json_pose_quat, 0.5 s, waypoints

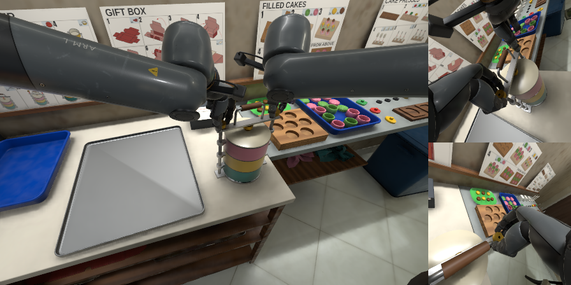R 545 -233 225, 0 0 -100, 73 -68 0, 20, tips 16 28 123, 25 65 124, 6 65 124, -14 43 57. L 505 -75 225, 1 1 -100, -83 56 0, 18, tips 17 -30 123, 25 -64 124, 6 -66 124, -14 -43 57. Base. Head -7 43. Camera 132 -10 512, 72 -9 -69, -12 -99 0
{"right": {"position": [0.545, -0.233, 0.225], "rotation": [0.002, 0.916, 0.401, -0.001], "gripper": 0.020, "thumb": [0.016, 0.028, 0.123], "index": [0.025, 0.065, 0.124], "middle": [0.006, 0.065, 0.124], "ring": [-0.014, 0.043, 0.057]}, "left": {"position": [0.505, -0.075, 0.225], "rotation": [0.007, -0.471, 0.882, 0.001], "gripper": 0.018, "thumb": [0.017, -0.030, 0.123], "index": [0.025, -0.064, 0.124], "middle": [0.006, -0.066, 0.124], "ring": [-0.014, -0.043, 0.057]}, "base": [0.000, 0.000, 0.000], "head": [-0.122, 0.759]}

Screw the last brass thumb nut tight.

{"right": {"position": [0.545, -0.234, 0.225], "rotation": [0.002, 0.851, 0.526, -0.001], "gripper": 0.024, "thumb": [0.016, 0.026, 0.123], "index": [0.025, 0.068, 0.125], "middle": [0.006, 0.068, 0.124]}, "left": {"position": [0.506, -0.075, 0.226], "rotation": [0.004, -0.524, 0.852, 0.003], "gripper": 0.023, "thumb": [0.017, -0.028, 0.123], "index": [0.025, -0.067, 0.125], "middle": [0.006, -0.069, 0.124], "ring": [-0.013, -0.043, 0.056]}}
